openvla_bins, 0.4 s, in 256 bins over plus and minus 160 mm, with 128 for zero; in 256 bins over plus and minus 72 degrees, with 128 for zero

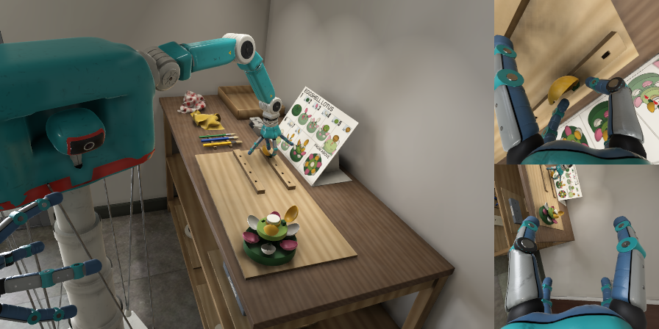R -232 115 442, 61 -12 78, 79 1 -61, 126, tips 0 -73 123, 72 0 123, 0 72 123, -72 0 123. L 102 -58 1512, 5 84 54, -31 -50 81, 39, tips 0 26 123, 96 0 109, 0 -26 123, -95 0 109. Base. Camera 769, 8 -86 -51

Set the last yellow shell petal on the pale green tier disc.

128 128 128 128 128 128 255 128 128 128 128 128 128 128 128 128 128 128 128 128 128 128 128 128 128 79 128 128 128 128 128 128 128 128 128 128 128 128 128 128 128
